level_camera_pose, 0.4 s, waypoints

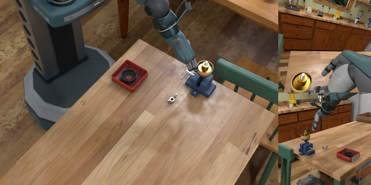R 195 1010 808, 41 91 12, 28 0 -96, 17, tips 15 24 124, 15 70 125, 6 43 73. Camera 1165, 1 83 56, 100 -2 0
R549752452541591512528500404017t500500500i500500500m500500500

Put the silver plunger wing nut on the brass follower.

R540760448520598509544500410018
